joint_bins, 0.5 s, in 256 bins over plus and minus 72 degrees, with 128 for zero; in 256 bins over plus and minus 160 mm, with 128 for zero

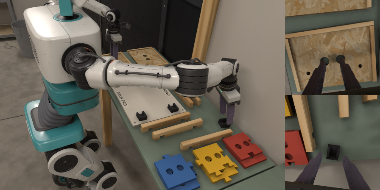R joints 104 49 -120 77 -88 64 49, 596 -390 43, 24 -9 -97, 36 93 0, 56. L joints 110 66 -121 121 -90 75 -130, 376 300 33, 0 0 -100, -6 -100 0, 37. Torso joints 318. Base. Camera -125 -842 707, 42 68 -60, 87 -50 5

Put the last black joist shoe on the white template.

125 127 128 127 127 126 129 112 128 128 128 128 128 128 128 73 128 128 128 128
